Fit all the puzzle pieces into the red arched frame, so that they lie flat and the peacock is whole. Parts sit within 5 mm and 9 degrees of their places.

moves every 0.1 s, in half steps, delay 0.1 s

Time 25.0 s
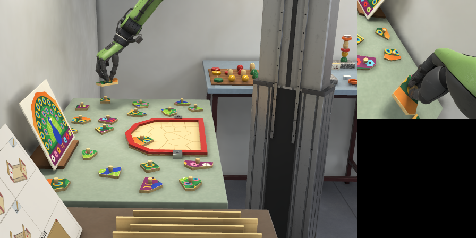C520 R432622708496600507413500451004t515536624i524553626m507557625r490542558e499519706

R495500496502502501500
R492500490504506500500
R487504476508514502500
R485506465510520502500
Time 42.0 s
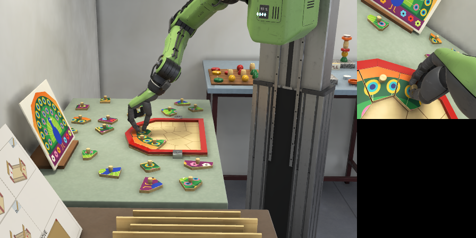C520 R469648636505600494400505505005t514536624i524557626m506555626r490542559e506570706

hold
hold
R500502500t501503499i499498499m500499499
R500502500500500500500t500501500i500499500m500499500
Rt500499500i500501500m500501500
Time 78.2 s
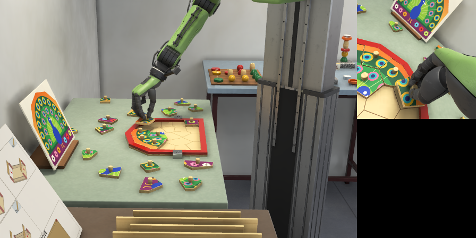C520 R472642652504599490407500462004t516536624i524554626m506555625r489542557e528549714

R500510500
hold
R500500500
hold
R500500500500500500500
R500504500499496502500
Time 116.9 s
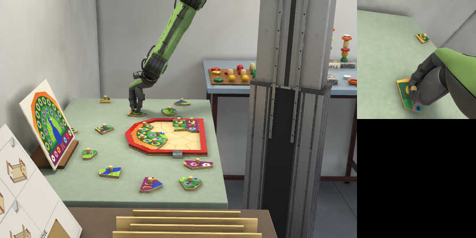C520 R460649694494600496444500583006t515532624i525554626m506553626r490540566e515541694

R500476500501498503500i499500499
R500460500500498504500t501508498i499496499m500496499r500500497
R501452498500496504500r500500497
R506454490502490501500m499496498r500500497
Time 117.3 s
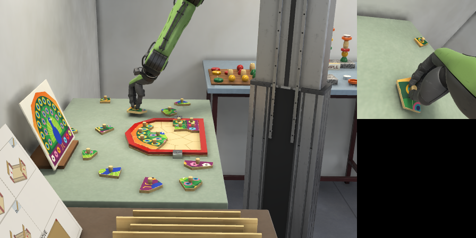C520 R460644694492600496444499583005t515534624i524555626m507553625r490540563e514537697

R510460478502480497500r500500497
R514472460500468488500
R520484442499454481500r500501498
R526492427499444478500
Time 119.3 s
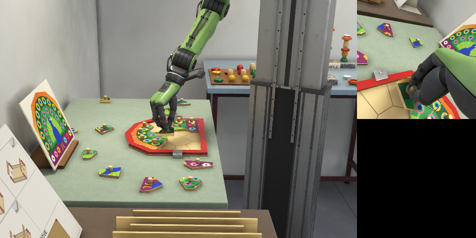C520 R492637612505600494428499431004t514534624i524554625m506553625r490542558e535550688

R506530494499498502500
R501526498
R502520501t502506498
hold
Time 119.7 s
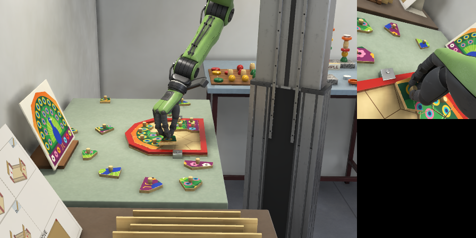C520 R494643609503600493430497428004t514534624i524554625m506553625r490542558e538554683

R500502500
hold
R500500500
R500500500501502498500
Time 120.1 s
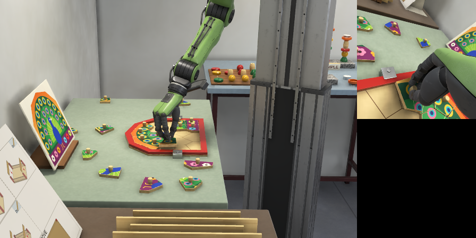C520 R494644609503600493430497428004t514534624i524554625m506553625r490542558e538554683

R497500498503510495500
R491500495504518489500
R492502498502514492500
R497504498
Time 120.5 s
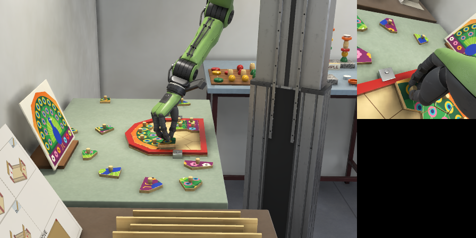C520 R493644608508600494424502435004t514534624i524554625m506552625r490542558e537555682

R500508500
R500508500
R498510499
R497510498
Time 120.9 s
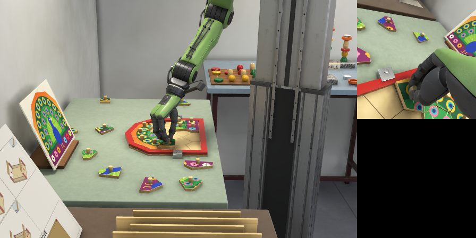C520 R493646608508600494424502435004t514534624i524554625m506552625r490542558e537556681

R499508497
R499508497
R500506500
R500504500
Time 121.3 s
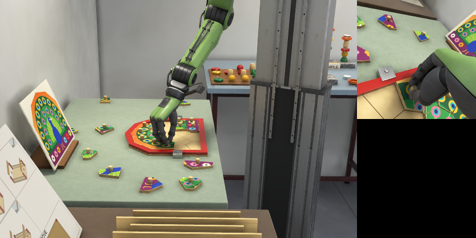C520 R492648608508600494424502435004t514534624i524553625m506552625r490542558e537556679

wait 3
R500502500t501504499i499498499m500499500
Rt500501500i500499500m500499500
Rt500498500i500502500m500502500
R500500500t500497500i500503500m500503500
R500492500t500496500i500504500m500505500
R501480498t500492500i500511500m500512500r500499502
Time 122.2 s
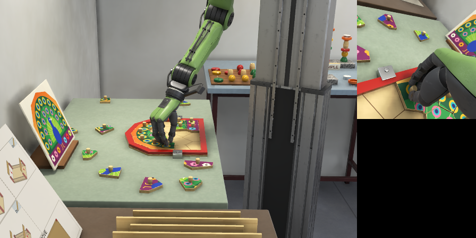C520 R492648608508600494424502435008t514532624i524555625m506554625r490542558e537557679

R500468496t501489500i500515500m500516500r500499505
R499466486501498503500t501493500r500499506
R495476460501492505500m500508500r500499505
R491488432502488508500r500499504
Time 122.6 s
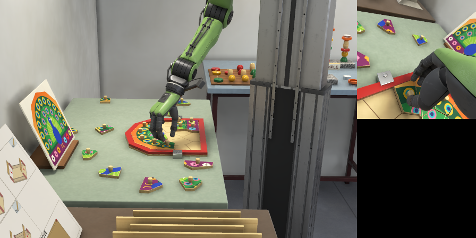C520 R492642607507600494424502435032t515522624i524569625m506569625r490541562e537555681

R487496402503482511500
R485498378504476514500
R484498364508472514500
R483500361511470513500
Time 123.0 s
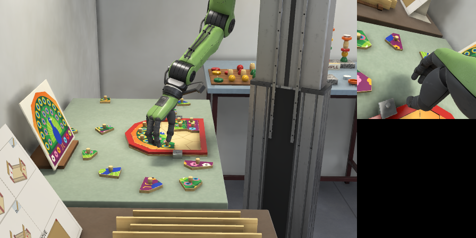C520 R489641587500600497434497425035t515521624i524571625m506572625r490540566e537562666

R482500363512468511500
R484500368515468511500
R487498386515470506500
R489498411513476505500
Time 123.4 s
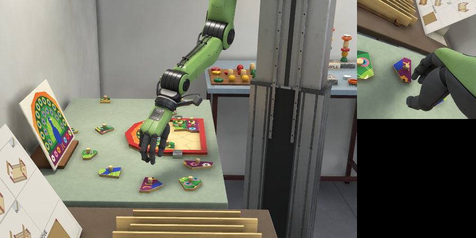C520 R485641558491599505453500412035t515521624i524571625m506572625r490540566e533567637

R494498443508484502500
R497498473503492502500
R501500491
hold
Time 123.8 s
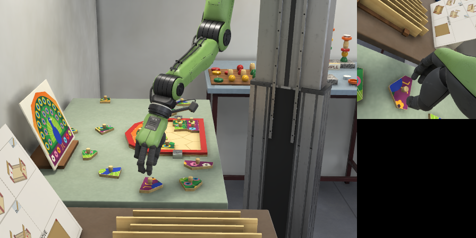C520 R483641545487599511465506406035t515521624i524571625m506572625r490540566e529565622

R501498498500500500500
hold
R500500500
hold
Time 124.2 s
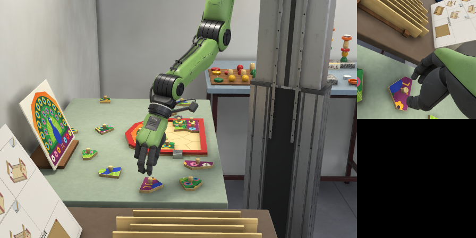C520 R483640544487599510465505406035t515521624i524571625m506572625r490540566e529565622

hold
R498514499t500505500i500495500m501496500
R498526499
R499530497i500495500m500496500
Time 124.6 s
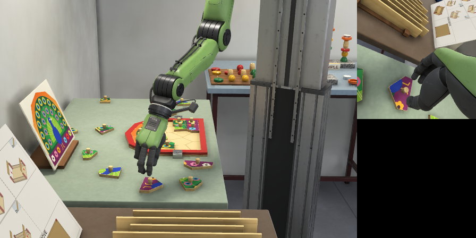C520 R483642544487599510465505406034t515522624i524571625m506571625r490540566e528565621

R499530497t500503500i500495500m500496500
R499524497498502499500t500503500i500495500m500496500
R500516500i500495500m500496500
R502510501t500503500i500495500m500496500
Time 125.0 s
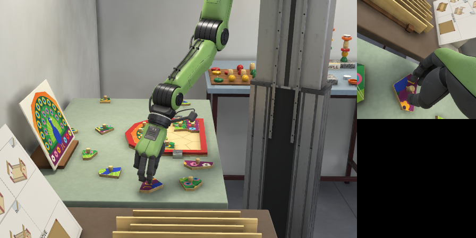C520 R483648544488599510465505407022t515527624i524564625m506566625r490540566e527563618

Rt500503500i500495500m500496500
R500502500t500503500i500494500m500496500
Rt500503500i500494500m500496500
Rt500504500i500494499m500496500
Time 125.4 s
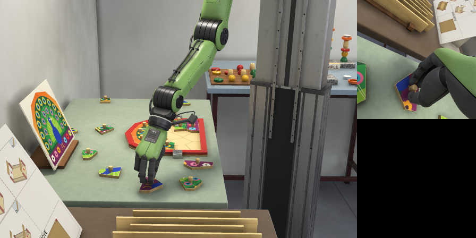C520 R483649544488599510464505407014t515531624i524558626m506561625r490540566e526563617

Ri500495499m500496500
Rt500499500i499499500m500495500
R500498500m500495500
R500488500t500503499i499499499m500500499
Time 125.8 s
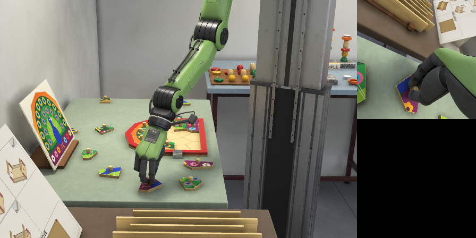C520 R483649544488599510464505407007t515533624i524552625m506556625r490540566e526563617

R500474500t500510498i499496499m500500499r500501498
R500460500t500508498i500498499m500501499r500500497
R501452503t500505499
R502454508500506496500i500498499m499497499r500500497
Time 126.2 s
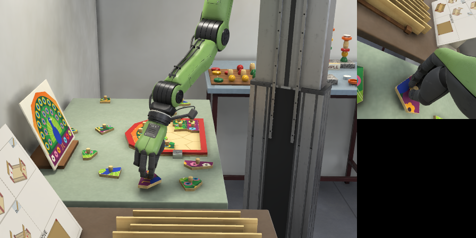C520 R483644544488599510464505407005t515535624i523552625m507557625r490541564e528564620

R506462517501514491500r500500497
R509474533498528483500t501504499
R511486548499540478500r500501498
R514492559500550472500m500497498
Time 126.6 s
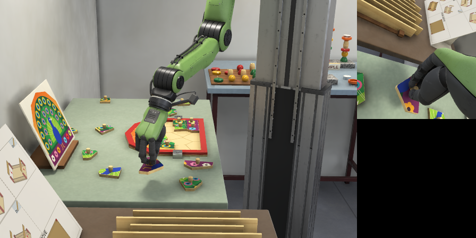C520 R484636548496599510455507411004t515535624i524551625m506557625r490540561e530566627

R518492568501558470500
R519494571501562470500
R519496571504564472500t500505499i499498499m500497499r500501499
R520496569505564475500t500506499r500501498
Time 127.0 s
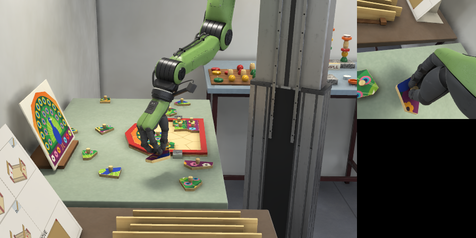C520 R489634562520598507425520437004t516535624i524551625m506556625r490541560e532567638

R522496570507564476500
R522498570508564479500m500496499
R522498570508566482500
R522498570512566484500i499497499m500495498
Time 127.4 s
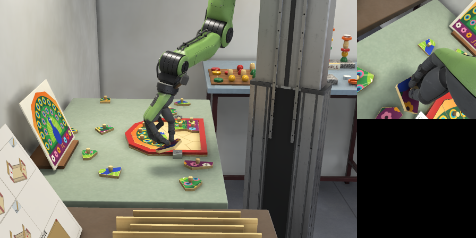C520 R494633577538592496410537478004t515535624i523551625m506557625r490542558e534566648

R523500569512566486500
R524500567514566487500
R526502568515566490500
R524502567517566494500
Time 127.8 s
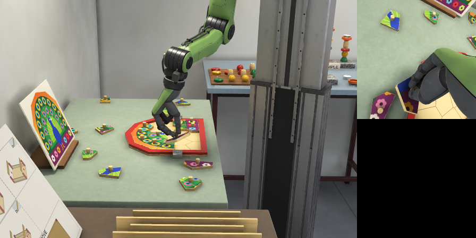C520 R499633591543589483415546526003t515535624i523551625m506556625r490542558e536565657

R524502567519566495500
R525502565520566498500
R526504563521564500500
R526504563524564502500
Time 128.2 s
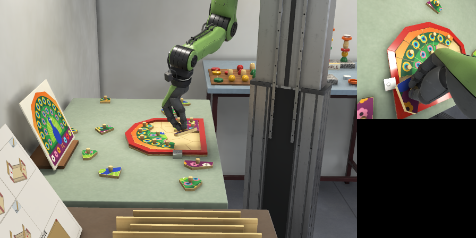C520 R504634605536590475441542569003t515535624i523551625m506556625r490542558e539563663

R526504563525564505500
R525506561527564509500
R526506559529562510500
R524506555528556512500
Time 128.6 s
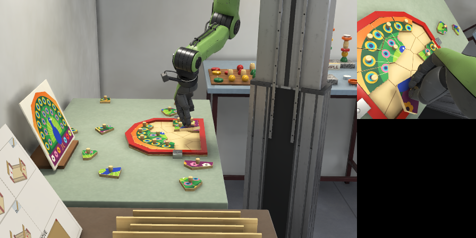C520 R509635619520595478480526595003t515535624i523551625m506556625r490542558e542562666

R522508550528550512500
R519514539525540510500
R513518526518528506500
R506524513512516503500
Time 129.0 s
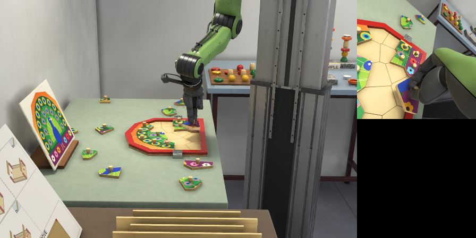C520 R514637630507600493515506599003t515535624i523551625m506556625r490542558e543562666

R500530504507508500500t499507498i500498500
R498526499504502498500
R501520498502500497500
Rt500505498
